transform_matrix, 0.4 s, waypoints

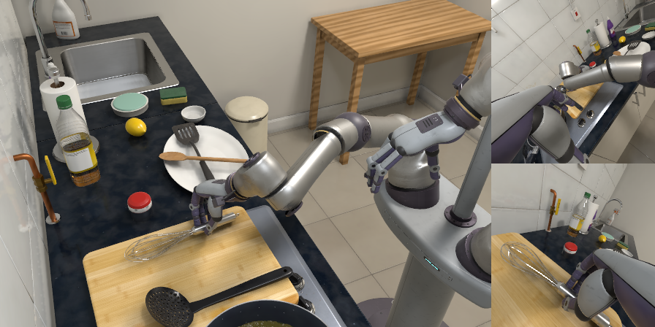R 715 -127 999, 26 2 -97, 26 -97 4, 16, tips 17 32 137, 24 66 138, 5 63 138, -13 60 134. L 381 118 1219, 0 0 -100, -93 37 0, 106, tips 17 12 136, 28 -115 137, 6 -116 138, -18 -116 134. Camera 943 616 1810, -32 -71 -63, -91 42 -1
right matrix: 0.932 0.256 0.255 0.715 0.259 -0.966 0.025 -0.127 0.253 0.043 -0.967 0.999; gripper: 0.016; thumb: 0.017 0.032 0.137; index: 0.024 0.066 0.138; middle: 0.005 0.063 0.138; ring: -0.013 0.060 0.134
left matrix: -0.365 -0.931 0.001 0.381 -0.931 0.365 -0.001 0.118 0.000 -0.002 -1.000 1.219; gripper: 0.106; thumb: 0.017 0.012 0.136; index: 0.028 -0.115 0.137; middle: 0.006 -0.116 0.138; ring: -0.018 -0.116 0.134

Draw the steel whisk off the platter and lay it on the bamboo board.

right matrix: 0.931 0.257 0.259 0.716 0.259 -0.965 0.026 -0.126 0.257 0.043 -0.966 0.994; gripper: 0.023; thumb: 0.017 0.028 0.137; index: 0.024 0.071 0.138; middle: 0.005 0.069 0.138; ring: -0.013 0.066 0.134
left matrix: -0.365 -0.931 0.001 0.381 -0.931 0.365 -0.002 0.119 0.001 -0.002 -1.000 1.219
